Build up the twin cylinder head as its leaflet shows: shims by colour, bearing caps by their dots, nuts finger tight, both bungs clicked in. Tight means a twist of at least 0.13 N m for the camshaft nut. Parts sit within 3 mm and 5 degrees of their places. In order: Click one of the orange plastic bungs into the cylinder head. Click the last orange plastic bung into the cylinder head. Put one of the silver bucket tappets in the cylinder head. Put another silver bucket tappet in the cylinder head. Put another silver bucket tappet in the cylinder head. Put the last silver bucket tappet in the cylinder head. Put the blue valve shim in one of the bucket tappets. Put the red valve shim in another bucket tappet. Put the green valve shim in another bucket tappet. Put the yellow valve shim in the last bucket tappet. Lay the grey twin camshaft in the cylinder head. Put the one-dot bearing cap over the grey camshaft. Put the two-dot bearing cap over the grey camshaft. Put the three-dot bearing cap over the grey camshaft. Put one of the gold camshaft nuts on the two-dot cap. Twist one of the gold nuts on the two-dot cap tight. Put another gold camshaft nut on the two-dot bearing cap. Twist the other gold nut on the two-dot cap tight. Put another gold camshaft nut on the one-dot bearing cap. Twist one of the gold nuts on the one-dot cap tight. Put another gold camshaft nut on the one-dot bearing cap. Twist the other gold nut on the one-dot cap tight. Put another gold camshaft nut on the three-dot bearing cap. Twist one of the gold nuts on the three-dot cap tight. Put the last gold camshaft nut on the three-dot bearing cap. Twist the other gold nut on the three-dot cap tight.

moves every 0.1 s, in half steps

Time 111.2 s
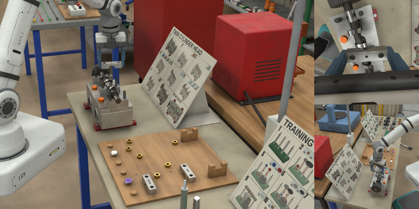C527 R456675665501600500598500520077e407574597

R439516582500472502500
R451520566500478500500
R465520546500484500500
R483512522
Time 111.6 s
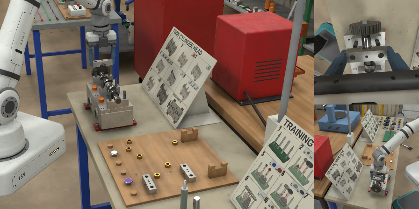C527 R447679678500600499594500535077e405578606

hold
hold
hold
R502512502
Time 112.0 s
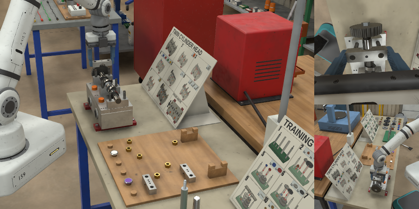C527 R447679678500600500594500535077e405578607

R502522502
R502526500
R502518500
R500508498
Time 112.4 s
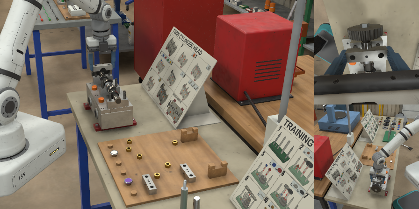C527 R447684678500600500594500534077e406580608

R500502500
hold
hold
R500516500
R500534500
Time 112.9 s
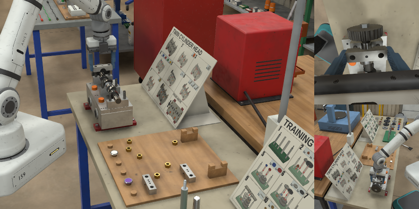C527 R447685678500600500594500534077e407580609

R500536500
R500524500
R500512498
hold
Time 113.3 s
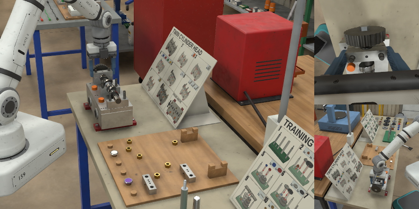C527 R447691678500600500594500535077e408582611

hold
R500502500500500500513
hold
hold
hold
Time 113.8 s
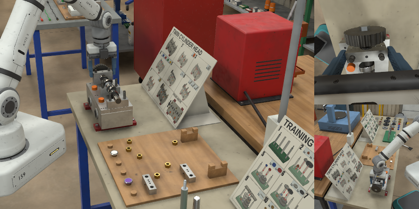C527 R447691678500600500594500535087e408582611

hold
hold
hold
hold
R500474500
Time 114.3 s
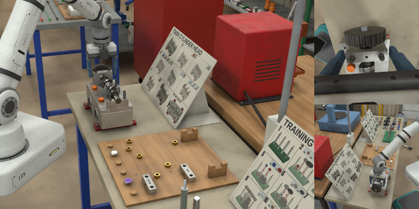C527 R447691678500600500594500535090e408582611

R502450496
R513440476500506500500
R529448454500514500503
R546460428500520500500
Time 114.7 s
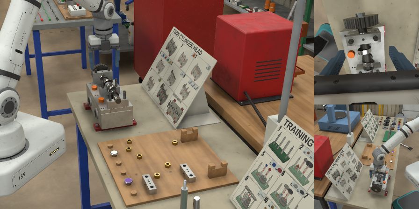C527 R451680672500600500596500528090e406578605

R556474411500524500500
R561486402500528500500
R561494402500532500500
R561500402500534500500
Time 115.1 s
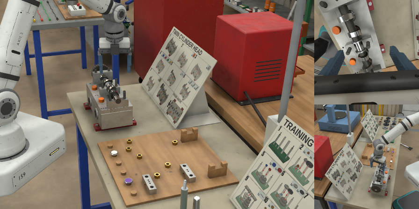C527 R463677652500600501600500508093e408573593

R561504402498534498500
R563508402498534500500
R561508402498534500500
R561510402500536500500
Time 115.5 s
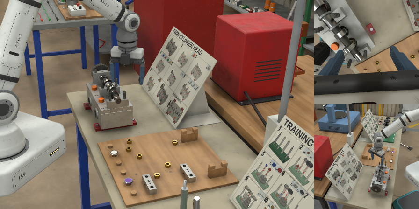C527 R476679631499600500599501483093e412571585

R561512402500536498500
R561514402498538498500
R561516402498538500500
R561518404498538500500
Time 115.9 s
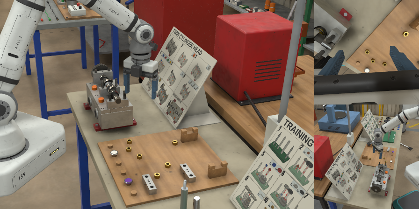C527 R488682611499600501590501457093e417572579

R561520404500538498500
R561522404500538498500
R559522402498536500500
R559526404498536500500
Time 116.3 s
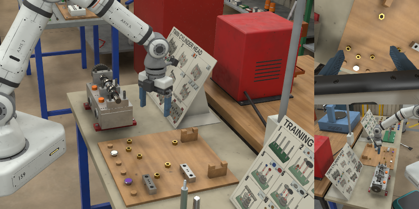C527 R501686590500600500575501434093e425575572

R559528406498536500500
R559530406500534498500
R559532404500532498500
R557534407500532498500
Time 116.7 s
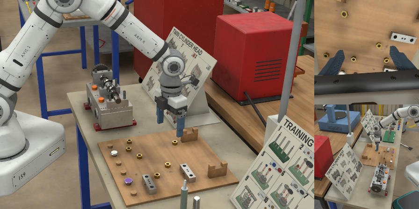C527 R513693570500600501557501418093e436580565

R558538409498532500500
R556544411498530500500
R553548417500526500500
R541544435500520498500
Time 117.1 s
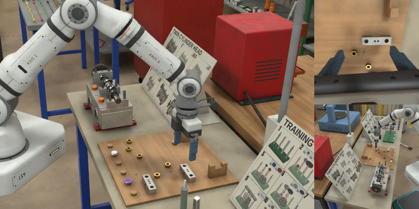C527 R524702553499600501539501408093e447589557

R527536455500514498500
R514520478
hold
hold
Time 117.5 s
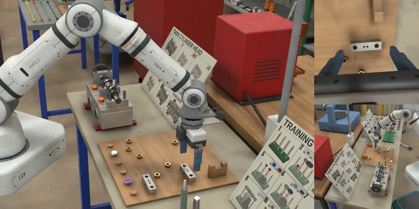C527 R526706548500600501535501406093e451593554

hold
hold
R496522500
R494544501
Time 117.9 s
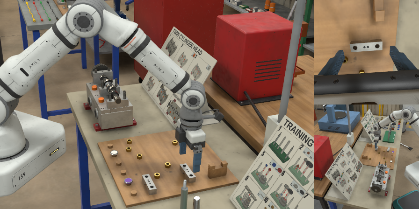C527 R526709548500600500535500406093e451593554

R496556500
R498552500
R498538502
R500524502
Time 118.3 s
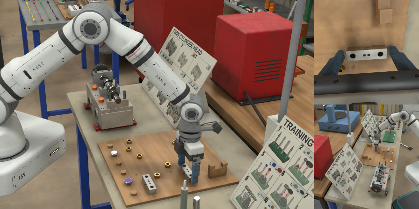C527 R526718549500600500535500406093e456598554

R500512500
hold
hold
R498498500500500500460
R500498500500500500460
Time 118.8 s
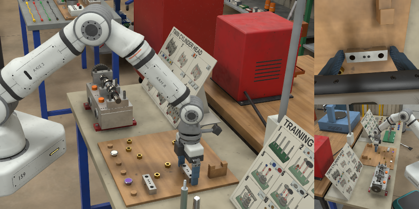C527 R526719548500600500535500406093e456599554

R500498500500500500460
R500500500500500500460
R500500500498500500460
R500500500500500500490
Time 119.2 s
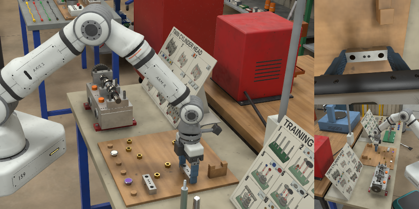C527 R526719548500600500535500406078e456599554

R500500500500500500490
R498500500500500500490
hold
hold
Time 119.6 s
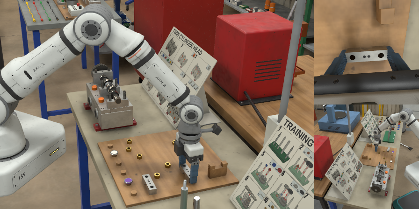C527 R526719549500600500535500406077e456599554

hold
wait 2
R500476500
R498452502
R486436522500492500500
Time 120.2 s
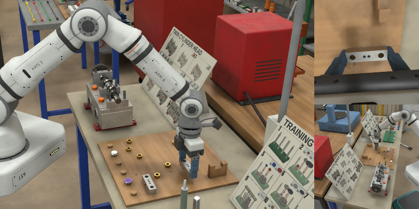C527 R525713549500600500535500406077e454596554

R469436544500482500500
R455440566500474500500
R447444577500468500500
R443450583500466502500
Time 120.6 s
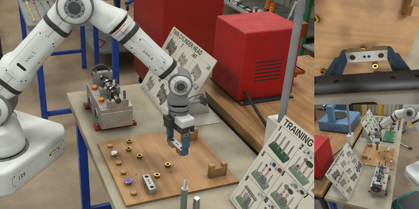C527 R516701563501600500553499415077e444586561

R444452585500464502500
R442456587500460500500
R440460588500458500500
R440462588500458502500
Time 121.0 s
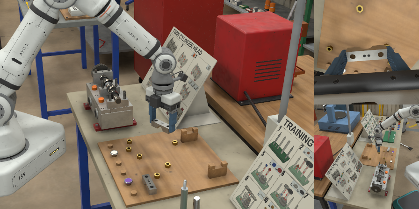C527 R504692581501600499575499434077e432578568

R440464588500458502500
R440464590502456500500
R438466590502456500500
R440468590500456502500
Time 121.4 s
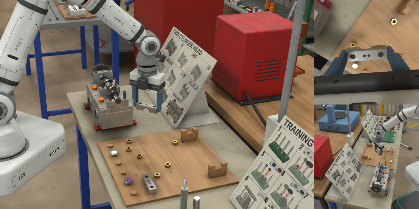C527 R491685600501600500592499460077e421573574

R440472590500456502500
R438472592500456500500
R438474592502458500500
R438478592502458502500
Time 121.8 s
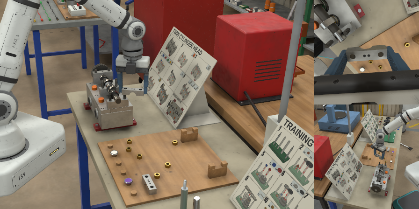C527 R479679619501600500600499491077e412570579

R438480592500458502500
R436484592500460500500
R436488592500464500500
R438496592502466502500
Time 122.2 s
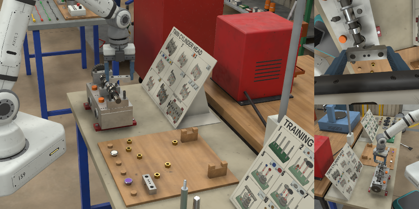C527 R466676638501600499598499519077e407570584

R442504589502468502500
R452512572500476500500
R468516550500484500500
R485512524
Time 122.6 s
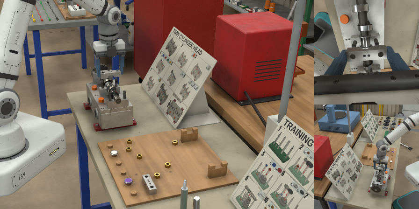C527 R457679651500600499594500534077e405571591

hold
R500500500
hold
R500502500
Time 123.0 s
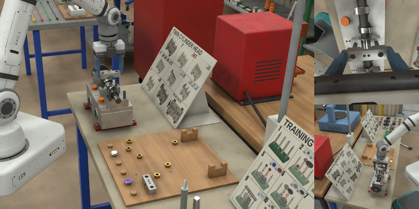C527 R457679652500600500594500534077e406572592

R498508500
R496518500
R496520500
R498516500
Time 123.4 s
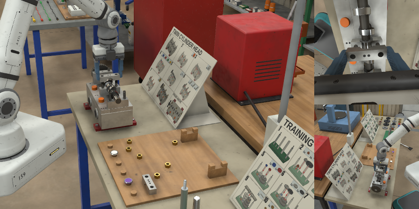C527 R456683652500600500594500534077e406572593

R500508500
hold
hold
hold
R500518500
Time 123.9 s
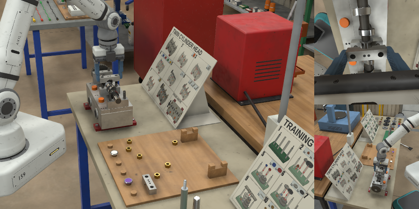C527 R456683652500600500594500534077e407573593

R500534500
R500536500
R500524500
R500512498
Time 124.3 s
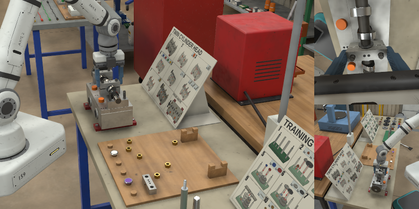C527 R456690652500600500594500534077e409574596

hold
hold
R500502500500498500513
hold
hold
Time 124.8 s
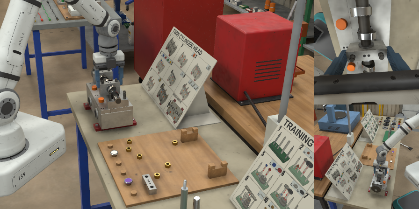C527 R456690652500600500594500535083e409574596

hold
hold
hold
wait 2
R500476500
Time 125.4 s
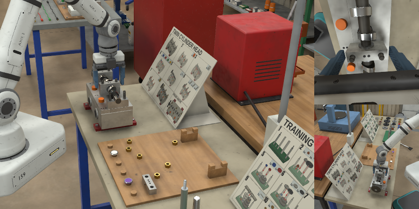C527 R456690652500600500594500535090e409574596

R502452496500502500500
R507440475500508500500
R516448448500516500503
R527466420500524500500
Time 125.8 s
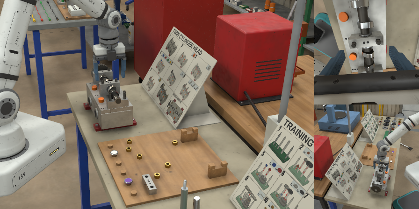C527 R458680647500600500596500530090e405571589

R535484401500532500500
R538500393500536500500
R537508391500538500500
R535512391498540500500
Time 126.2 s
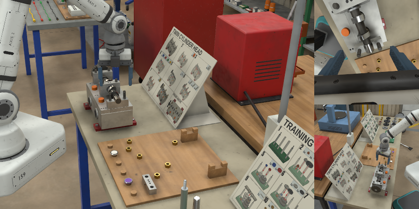C527 R465679625500600501600500505093e404567579

R537516391498542500500
R537520391498544500500
R537522391500544500500
R536524393498544498500
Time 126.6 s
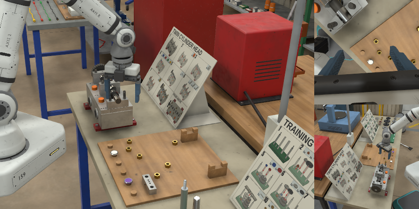C527 R472683603500600501597501474093e406567572

R536526393498546498500
R536528393498546500500
R538530393498546500500
R538532395498546500500
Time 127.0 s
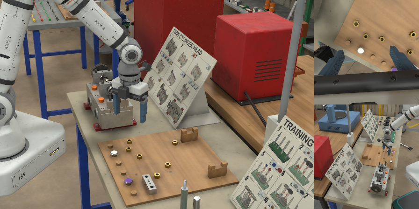C527 R479688581500600501583501444093e412568566

R536534395498544498500
R536536395500542498500
R536538395500542500500
R536542397498540500500
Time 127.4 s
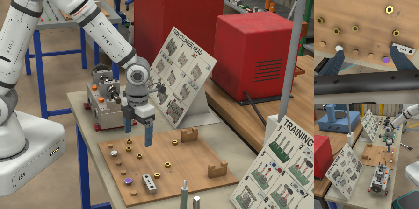C527 R486695559500600501562501421093e421571559

R536546399498538500500
R533550401498536500500
R532554410498534500500
R524554435498526498500
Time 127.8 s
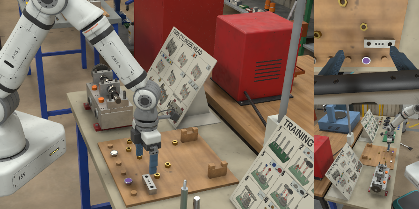C527 R493705539499600501539501408093e432578550

R515546460498516498500
R506528483
R502510496
R500500500500500500500
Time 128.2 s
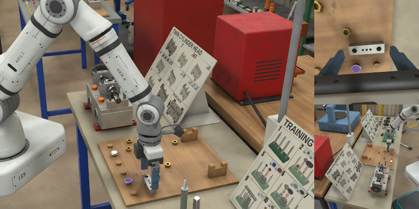C527 R495712533500600500532500405093e437582547

hold
R500500500
R500504500
R500518500
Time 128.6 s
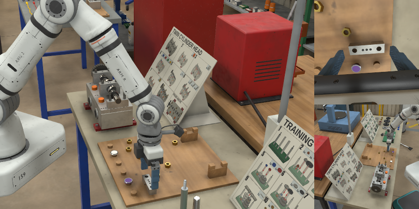C527 R495712533500600500532500405093e437582547

R500534500
R502536500
R500526500
R500514500
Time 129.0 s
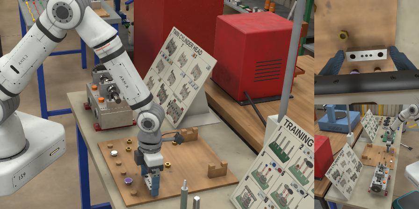C527 R495718533500600500532500405093e442585546

hold
hold
R500498500500502500460
R500498500500502500460
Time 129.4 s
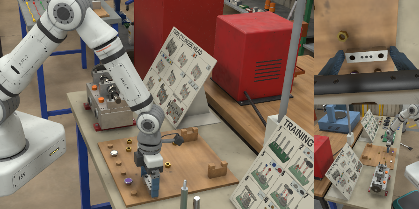C527 R495719533500600500532500405093e442586546

R500500500500500500460
R500500500500500500460
R498500500500500500460
R498500500500500500490
R500500500500500500490
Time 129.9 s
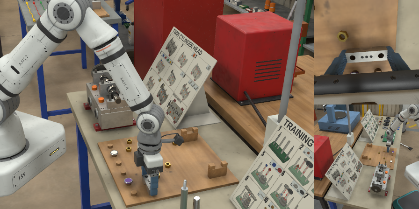C527 R495719533500600500532500405077e442586546

R500500500500500500490
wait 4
R500476500
R498454502
R492436521500510498500
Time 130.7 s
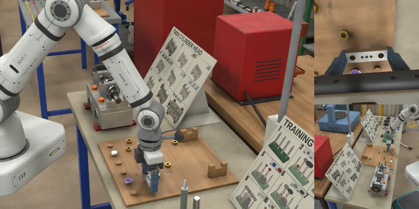C527 R495715533500600500532500405077e439583546

R485434544500520500500
R480436567500530500500
R473440582500538500500
R468446590502544502500
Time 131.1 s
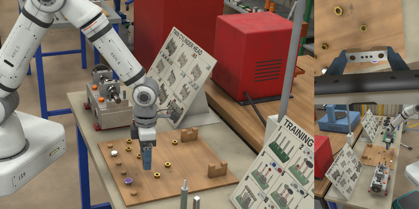C527 R491702546501600499512499401077e428575554

R469450594502548502500
R469456596502550502500
R469458596500550500500
R467460597502552500500
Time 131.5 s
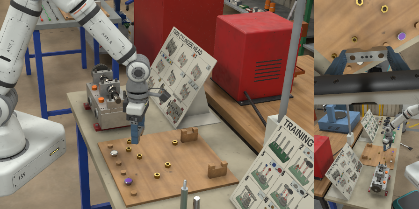C527 R485692566500600499477499403077e417570562

R469462598502552500500
R468464601502554502500
R468468601502554502500
R468470601502552500500
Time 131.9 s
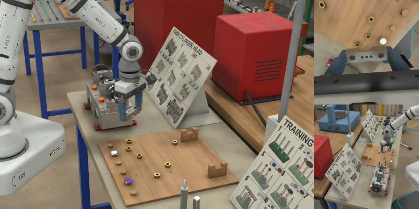C527 R478684586500600500442500419077e409567568

R468472603502550500500
R468474604502548502500
R468478603502548502500
R468486603500544500500
